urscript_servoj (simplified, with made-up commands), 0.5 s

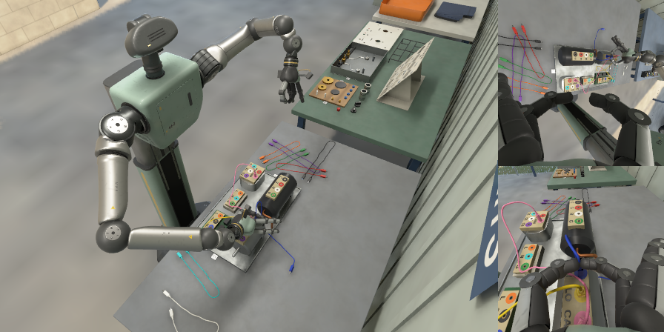R joints 60 51 -86 96 -31 27 132, 514 -56 151, 1 88 -47, 100 0 3, 0, tips 0 -11 130, 23 100 132, 0 6 131, -23 102 129. L joints 148 89 -119 122 -82 33 -136, 424 330 414, 23 -52 -83, -7 -85 52, 22, tips 0 21 129, 23 -103 129, 0 -19 130, -23 -100 132. Torso joints 819. Base. Camera 905 -640 1247, -38 54 -75, 84 55 -4
right: servoj([1.0459, 0.8912, -1.4952, 1.6715, -0.5366, 0.4729, 2.3063])
right: rq_move(255)
right: set_thumb([0.000, -0.011, 0.130])
right: set_index([0.023, 0.100, 0.132])
right: set_middle([0.000, 0.006, 0.131])
right: set_ring([-0.023, 0.102, 0.129])
left: servoj([2.5800, 1.5515, -2.0707, 2.1355, -1.4264, 0.5795, -2.3803])
left: rq_move(210)
left: set_thumb([0.000, 0.021, 0.129])
left: set_index([0.023, -0.103, 0.129])
left: set_middle([0.000, -0.019, 0.130])
left: set_ring([-0.023, -0.100, 0.132])
set_torso([0.819])
set_base([0.000, 0.000, 0.0000])

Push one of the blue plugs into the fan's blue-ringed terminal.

right: servoj([1.0228, 0.8692, -1.5055, 1.6259, -0.5261, 0.4853, 2.2758])
right: set_thumb([0.000, 0.012, 0.111])
right: set_index([0.023, 0.093, 0.138])
right: set_middle([0.000, -0.027, 0.100])
right: set_ring([-0.023, 0.095, 0.136])
left: servoj([2.5768, 1.5450, -2.0734, 2.1309, -1.4213, 0.5794, -2.3795])
left: set_index([0.023, -0.102, 0.129])
left: set_middle([0.000, -0.018, 0.131])
left: set_ring([-0.023, -0.103, 0.128])
set_base([0.000, 0.000, -0.0001])
